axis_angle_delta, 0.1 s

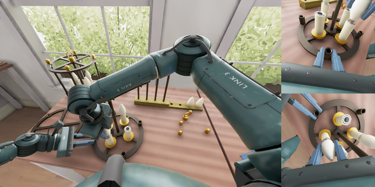R 352 75 122, 12 -6 -99, 89 -43 14, 34. L 383 163 33, 16 -85 -50, -98 -18 0, 20. Base. Camera 112 -17 514, 74 -16 -66, -21 -98 0

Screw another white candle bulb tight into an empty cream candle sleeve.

right position: 0.1 -0.1 0.0; rotation: 0.00 -0.02 -1.00 27.1; gripper: 2.8
left position: 0.0 0.0 0.0; rotation: -0.12 -0.38 0.92 0.2; gripper: 1.6
base: 0.0 0.0 0.0
